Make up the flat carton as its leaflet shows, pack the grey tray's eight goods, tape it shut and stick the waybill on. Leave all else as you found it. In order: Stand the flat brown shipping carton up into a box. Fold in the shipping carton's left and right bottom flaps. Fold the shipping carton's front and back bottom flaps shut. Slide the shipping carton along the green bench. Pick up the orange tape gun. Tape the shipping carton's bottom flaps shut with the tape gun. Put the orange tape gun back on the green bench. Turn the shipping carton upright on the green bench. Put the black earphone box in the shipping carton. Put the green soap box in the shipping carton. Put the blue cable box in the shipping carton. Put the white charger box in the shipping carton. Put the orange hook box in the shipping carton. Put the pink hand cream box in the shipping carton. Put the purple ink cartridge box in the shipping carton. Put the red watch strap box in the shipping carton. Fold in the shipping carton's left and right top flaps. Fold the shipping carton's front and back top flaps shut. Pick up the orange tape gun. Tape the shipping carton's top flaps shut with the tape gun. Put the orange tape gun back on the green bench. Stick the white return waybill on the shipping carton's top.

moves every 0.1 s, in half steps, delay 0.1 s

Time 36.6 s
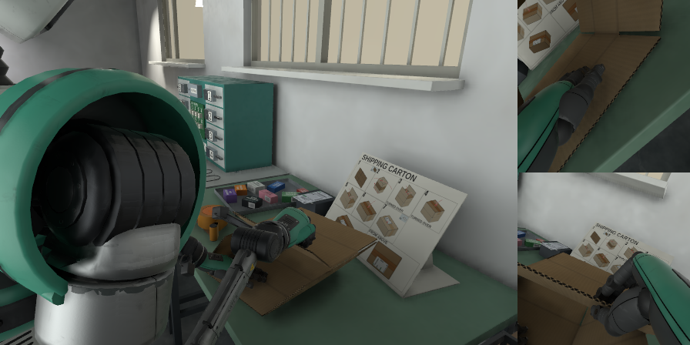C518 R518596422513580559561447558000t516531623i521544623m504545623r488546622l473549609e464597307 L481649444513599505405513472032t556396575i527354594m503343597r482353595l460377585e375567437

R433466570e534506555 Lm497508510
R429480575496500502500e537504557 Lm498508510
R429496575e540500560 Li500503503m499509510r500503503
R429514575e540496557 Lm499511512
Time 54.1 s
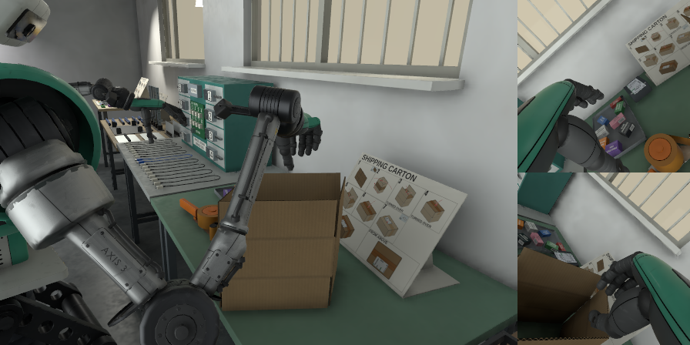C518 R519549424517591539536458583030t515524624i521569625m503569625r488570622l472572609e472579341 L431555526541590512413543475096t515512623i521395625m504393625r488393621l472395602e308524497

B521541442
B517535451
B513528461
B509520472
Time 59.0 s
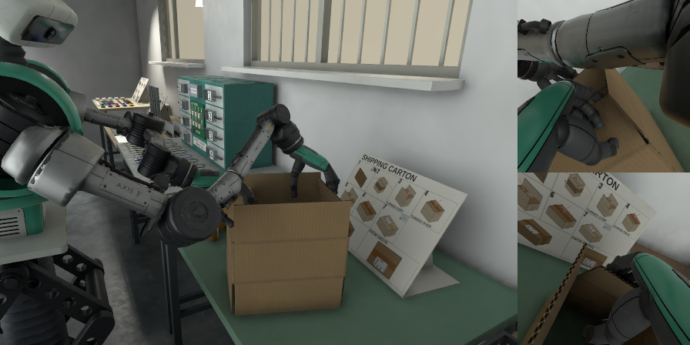C518 R534582458499600500600501507071t515504624i522590625m504591625r488591622l473592608e468566390 L490584427543590505410543491040t515476624i521398625m504443623r488439621l472433610e417550504

R498502502500500502500i499498500 Lt500497500m500500502r500504501l500506500
Ri500498501m500498500 Lt500497500m500501502r500505500l500506500
R489510495500494504500m499498500r499499499 L516510504499494506500t500496500m500501502r500506500l500506500
R469520488499484506500 L537520506499482512500t500496500m500502502r500505500l500506500
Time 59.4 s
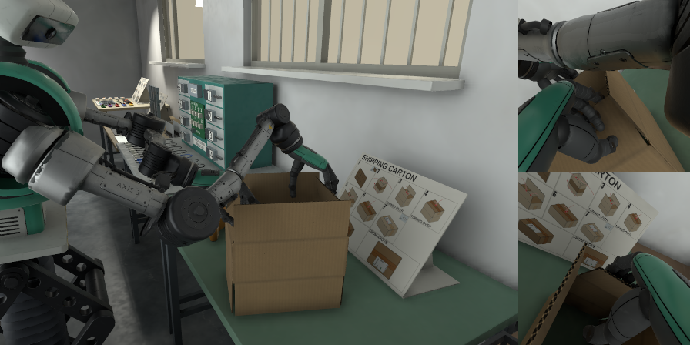C518 R533582458498600500600502508070t515504624i521589626m504590625r488590622l473590609e468566389 L491583428543590505410543490035t515472624i521399626m504446624r487445622l472440610e418551504

R462534481499476510500i500499500m500498500 L547530510498476516500t500496500m500501502r500503500l500506500
R465544476499474512500r500498500 L547536514496474518500t500497500m499499503
R475554477497480512500m500496501l499504499 L538546519496478518500t500494500e510506469
R490568485496488514500m500495501r500498501l500504499 L534562522496486520500m500501500
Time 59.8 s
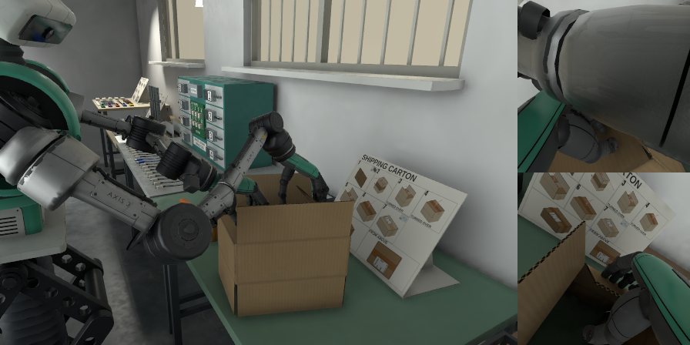C518 R525587454494600499597506525073t515504624i521592625m504593625r487590621l473588609e466571383 L497587428531595508409532474036t513475625i521399626m504449626r487449622l472447610e421552496

R503548490496496514500i500496500m500492501r500500501l500503499 L531552526498492514500t502490499
R518512504500500502500i500494500m500489502 L518510504500500502500t503490499
Ri499491501m500486502 L518510502500500500500t501490499
Ri499493500m500487501 L518512502500500498500t500490499
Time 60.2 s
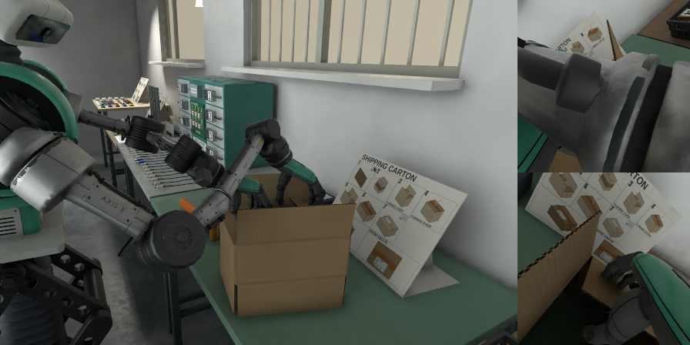C518 R526589454497600499596503529072t515504624i521590625m504593625r487589622l473592608e465573380 L499587428522597505407523471032t515471625i521399626m504450625r487449622l472447610e422551493

Rm500490500 Lt500491499
Ri500498500 Lt500488499
Lt500489499
Ri500499500 L505506505t500491499
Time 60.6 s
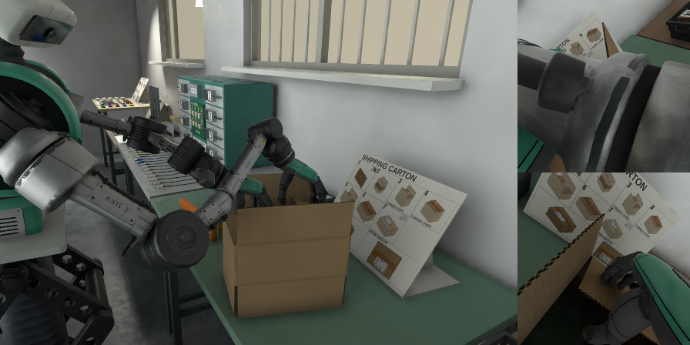C518 R526589454496600499596504528070t515504624i521587625m504591626r487589622l473592608e465573380 L499588428522597505407523471027t515466626i521399626m504450625r487449622l472447610e422551493

Rm499490499 Lt501492498i500499500m500501500r500492501l499494500
Ri501501500 Lt502477491i500509502m500505497r500481500l500480500
Lt504464482i500518503m501509495
Ri501502501m500491500 Lt505463477i499522503m501510494
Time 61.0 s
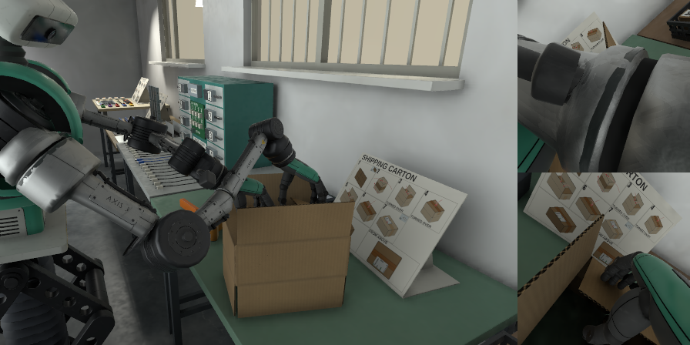C518 R526589454496600499596504528069t515504624i521587625m504589625r487589622l473592608e465573380 L500588429523597505407523471007t517451621i521405627m504453623r487436622l471434610e422552493

Lt502482488i499512501m500504498l501497499
Ri500502500m500494500 Lt498504503i500499500m499500500
Rm500495500 Lt497513508i500493499m499497502
Lt497518510i501488498m500495503
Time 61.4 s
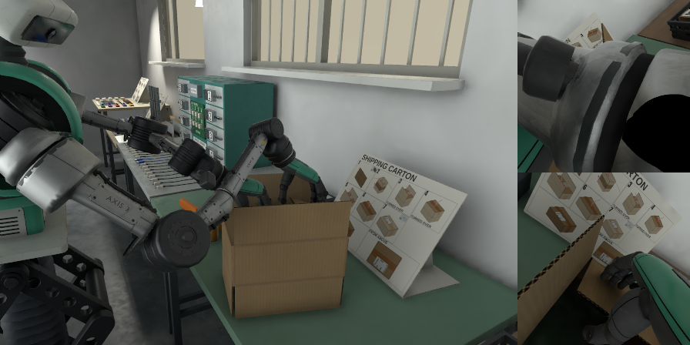C518 R526589454496600499596504528069t515504624i522589626m504587625r487589622l473592608e465573380 L500589429523597506407524471000t519432611i520416629m505458621r487432621l473428609e422552493

Rm500496501 Lt499508505i500495499m500497502
Lt501491495i500507501m500501500
Rm500497501 Lt500494497i500504501m500499501
Lt500492495i500505501m500501500
